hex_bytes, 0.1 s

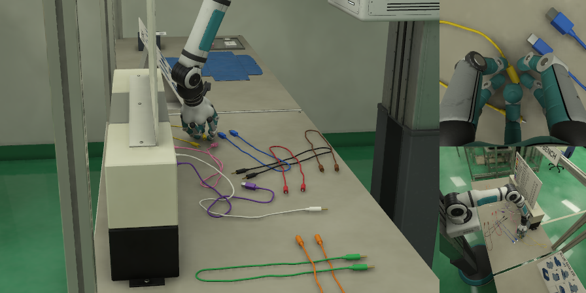R -47 698 1981, 19 88 43, 27 38 -89, 27, tips 0 -25 147, 23 -8 147, 12 15 148, 13 -17 93, -19 -7 147. Base. Camera 716, 0 35 94, 100 0 0

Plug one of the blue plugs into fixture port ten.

8067F97F3800800800D288008008008008008008088187F68008008007EE809801800800800
